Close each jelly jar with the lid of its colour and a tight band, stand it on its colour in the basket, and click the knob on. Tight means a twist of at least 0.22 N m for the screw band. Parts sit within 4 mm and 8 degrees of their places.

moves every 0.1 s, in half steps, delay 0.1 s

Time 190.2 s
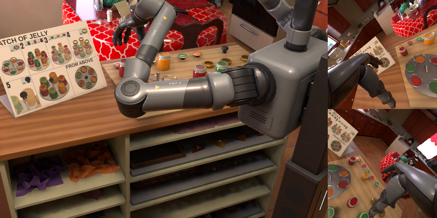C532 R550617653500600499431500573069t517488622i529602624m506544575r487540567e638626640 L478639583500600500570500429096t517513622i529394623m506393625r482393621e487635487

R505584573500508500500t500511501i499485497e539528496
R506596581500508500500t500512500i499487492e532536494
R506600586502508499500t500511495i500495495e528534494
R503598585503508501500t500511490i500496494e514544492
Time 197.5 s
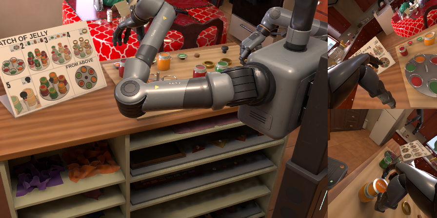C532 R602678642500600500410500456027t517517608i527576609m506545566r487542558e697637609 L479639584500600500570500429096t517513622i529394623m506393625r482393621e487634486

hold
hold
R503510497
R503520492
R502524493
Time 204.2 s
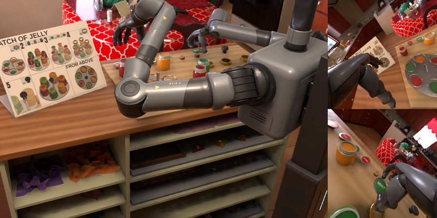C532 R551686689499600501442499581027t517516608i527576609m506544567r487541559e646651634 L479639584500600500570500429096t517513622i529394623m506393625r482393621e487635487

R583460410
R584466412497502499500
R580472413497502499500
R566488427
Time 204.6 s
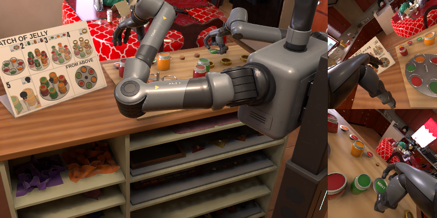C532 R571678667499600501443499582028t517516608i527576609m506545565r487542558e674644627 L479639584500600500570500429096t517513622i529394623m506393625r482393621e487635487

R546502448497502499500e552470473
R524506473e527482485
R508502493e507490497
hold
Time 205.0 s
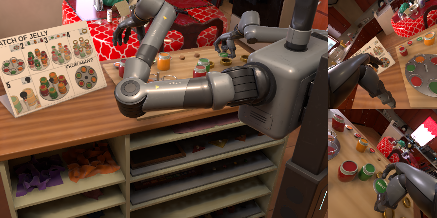C532 R578678660499600500444499583028t517516608i527576609m506545565r487542558e681640623 L479639583500600500570500429096t517513622i529394623m506393625r482393621e487634486

hold
hold
hold
hold
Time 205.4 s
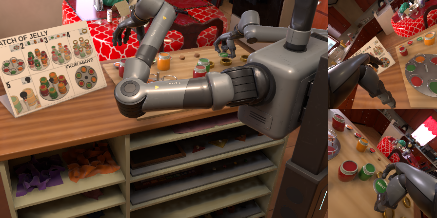C532 R578678660500600500444500583028t517516608i527576609m506545565r487542558e681640623 L478639584500600500570500429096t517513622i529394623m506393625r482393621e487635487

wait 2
R475498508
R446496517500498500500
R425496523
R419498523
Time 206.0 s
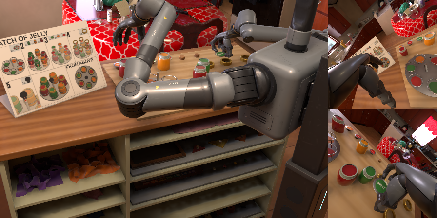C532 R570677663500600500444500583028t517516608i527576609m506545565r487542558e671644628 L479639584499600500570500429096t517513622i529394623m506393625r482393621e487635487

R430502519502498499500
R452506514
R479506506
hold
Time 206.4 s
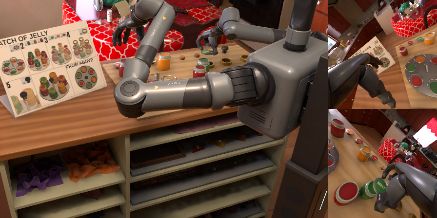C532 R557678667501600500443500582028t517516608i527576609m506545565r487542558e659648632 L478639584500600500570500429096t517513622i529394623m506393625r482393621e487635487

hold
R500500500
hold
hold
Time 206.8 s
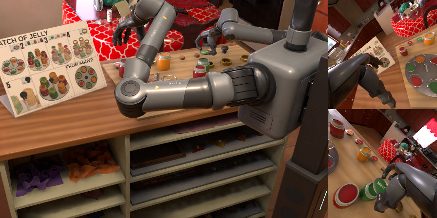C532 R557678667500600500443500582028t517516608i527576609m506545565r487542558e659649632 L479639584500600500570500429096t517513622i529394623m506393625r482393621e486635487

hold
hold
hold
R500520500
R500540500
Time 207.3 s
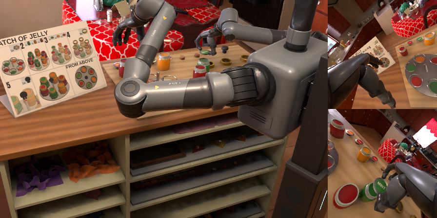C532 R557680667500600500443500582028t517516608i527576609m506545565r487542558e659649632 L478639584500600500570500429096t517513622i529394623m506393625r482393621e486635487

R500542500
R500534500
R500522500
R500514500
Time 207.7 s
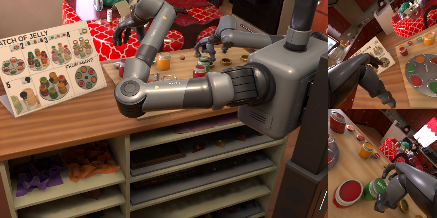C532 R556688667500600500443500582028t517516608i527576609m506545565r487542558e660652630 L478639584500600500570500429096t517513622i529394623m506393625r482393621e486635487

R500506500498500501500
hold
hold
R500498500i500497499
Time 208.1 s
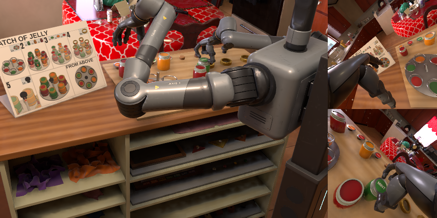C532 R556688667500600499443500582028t517516608i527576609m506545565r487542558e660652630 L479639584500600500570500429096t517513622i529394623m506393625r482393621e486635487

R500494500502502499500t500501500i500499500
R500492500t500499500i500501500
R500490500500500500500t500498500
R500472500t500497501i500502501
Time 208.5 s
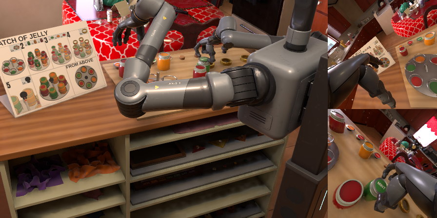C532 R556687667500600500443500582029t517515608i527576609m506545565r487542558e660652630 L478639584500600500570500429096t517513622i529394623m506393625r482393621e486635487

R500454500t500496504i500504504m500500502r500499502
R500450500t500496505i500506506m500499505r500499505
R500456500m500500506r500498506
R500474500t500498502m500500506r500499506
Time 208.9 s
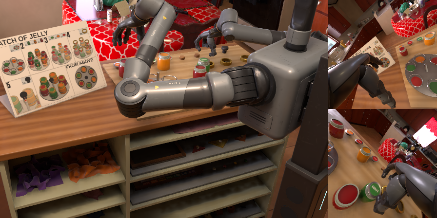C532 R557677667500600500443500582036t517511613i527582615m506544570r487540562e659649632 L478639584500600500570500429096t517513622i529394623m506393625r482393621e486635487

R500490500m500500505r500500504
hold
hold
Rr500500501 B502500504
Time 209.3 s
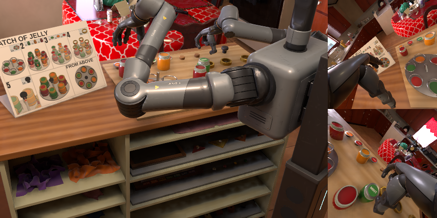C532 R556676667500600500443500582037t517510613i527583615m506544574r487540566e659648632 L478639584500600500570500429096t517513622i529394623m506393625r482393621e486635487

B507500518
L497500499 B514500536
R491502499 B520501549
L490506497 B523501553
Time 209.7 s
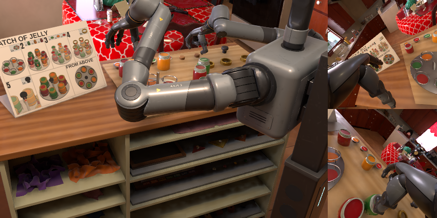C532 R536676663499600500435500576037t517510613i527583615m506544574r487540567e641648640 L468638572499600500578500437096t517513622i529394623m506393625r482393621e486634477

B523501551
B520500543
B514500532
L507496502 B507500516
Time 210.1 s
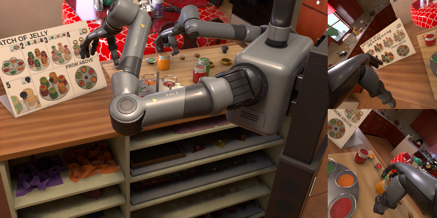C532 R509676657500600500425500566037t517510613i527583615m506544574r487540567e620648648 L454639557500600500585500448096t517513622i529394623m506393625r482393621e486635466

R507498502 L505496502
hold
R504498500
hold
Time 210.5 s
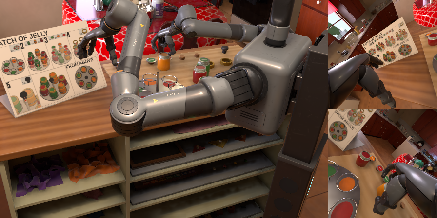C532 R508676657500600500424500565037t517510613i527583615m506544574r487540567e616648649 L454639557500600500586500449096t517513622i529394623m506393625r482393621e485635465

hold
hold
hold
hold
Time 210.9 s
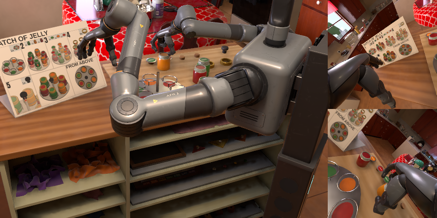C532 R508676656500600500424500565037t517510613i527583615m506544574r487540567e615648649 L453639556500600500586500449096t517513622i529394623m506393625r482393621e486635464

hold
R504506533500502500500
R508512565
R513516589500502500500
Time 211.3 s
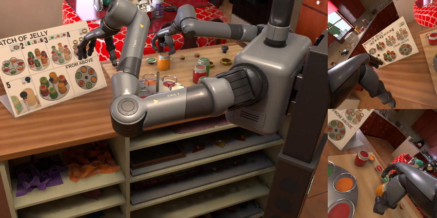C532 R508677663500600500425500566037t517510613i527583615m506544574r487540567e617648649 L453639556500600500586500449096t517513622i529394623m506393625r482393621e486635464

R517518605500504500500
R518522611500504500500
R517530605500504500500
R515544595503504501500
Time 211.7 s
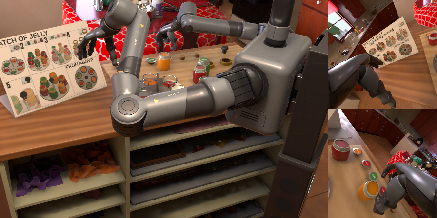C532 R511681684500600499426501567037t517510613i527583615m506544574r487540567e618647649 L453639556500600500586500449096t517513622i529394623m506393625r482393621e486635464

R512556579503504501500
R507560551
R504554526502502499500
R501532508
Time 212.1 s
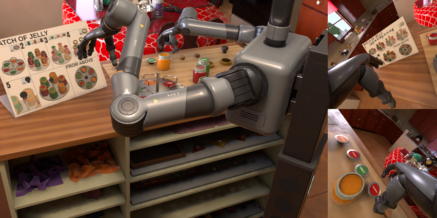C532 R514695699500600499428501569037t517510613i527583615m506544574r487540567e615651648 L453639556500600500586500449096t517513622i529394623m506393625r482393621e486635464

R500510500501502502500
hold
hold
hold
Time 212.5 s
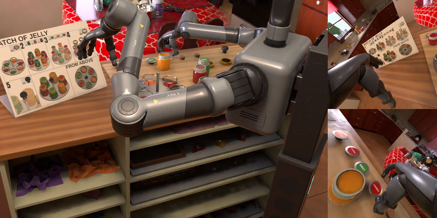C532 R514696699500600500429500570037t517510613i527583615m506544574r487540567e615651648 L453639556500600500586500449096t517513622i529394623m506393625r482393621e486635464

hold
hold
R499520498
R502538499
R502536499
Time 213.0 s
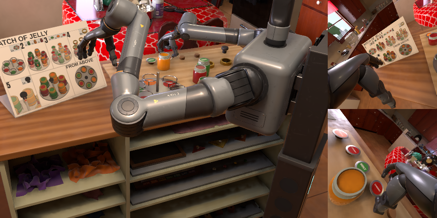C532 R514700699500600500428500570037t517510613i527583615m506544574r487540567e615653647 L453639556500600500586500449096t517513622i529394623m506393625r482393621e486635464

R500522500
R500510500502500499500
hold
hold
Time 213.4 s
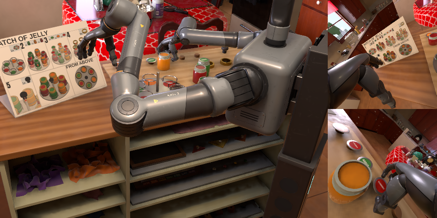C532 R514703699500600500429500570037t517510613i527583615m506544574r487540567e615654647 L453639556500600500586500449096t517513622i529394623m506393625r482393621e486635464

hold
Rt500503496i500497496
R500500500500502500500t500505494i500495494
Rt500505495i500495495
Rt500505498i500495498
Rt500505499i500496499
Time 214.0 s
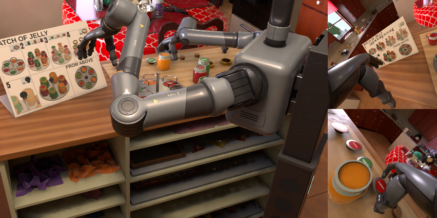C532 R514703699500600500429500571029t517515608i527577609m506544574r487540567e615654647 L453639556500600500586500449096t517513622i529394623m506393625r482393621e486635464

Rt500501500i500499500
Rt500502499i500498499r500500499
R500500500t501504499i500496499m500500497r500500497e501492504
R500496500
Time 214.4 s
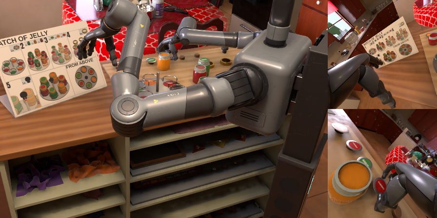C532 R514703699500600500429500571028t517516608i527576609m506544574r487540566e615654647 L453639556500600500586500449096t517513622i529394623m506393625r482393621e486635464

R500488500500498500500m500500497r500500497
R503454497500486500500t500504499m500500497r500500497
R510420487500470500500i500495499m500500497r500500497
R528406461498456501500m500500497r500500497
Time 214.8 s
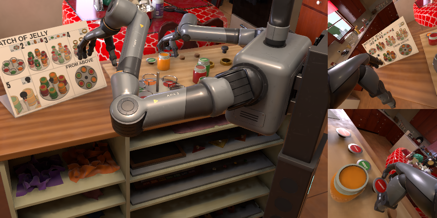C532 R514694698500600501422500562027t517517608i527576609m506544570r487540562e618649649 L453639556500600500586500449096t517513622i529394623m506393625r482393621e486635464

R549412434498448501500
R565438413500446500500m500500497r500501498
R573462401499446498500
R572476399497448499500
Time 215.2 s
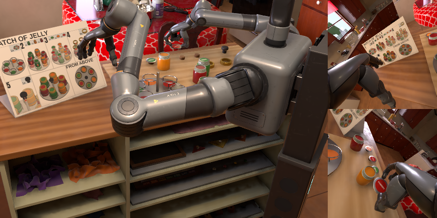C532 R525680683499600501405499532027t517517607i527576609m506544567r487541559e632638649 L453639556500600500586500449096t517513622i529394623m506393625r482393621e486635464

R568480400497450499500e575432473
R566482399497448497500e565490468
R567484401497448497500e562540465
R562496416497448499500
